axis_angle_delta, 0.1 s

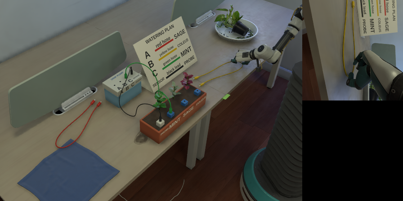R 172 -541 12, -22 -53 -82, 90 -43 4, 16, tips 17 25 106, 17 69 108, 6 44 74, -10 40 66, -21 39 59. Base. Camera 1204 969 1296, -21 -71 -68, -96 29 0

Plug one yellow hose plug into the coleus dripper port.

position: 4.1 2.0 2.1; rotation: 0.48 -0.48 -0.73 10.9; gripper: 1.6; thumb: -0.1 -0.1 0.0; index: 0.0 0.0 0.0; middle: 0.0 0.0 0.0; ring: 0.0 0.0 0.0; little: 0.0 0.0 0.0
base: 0.0 0.0 0.0
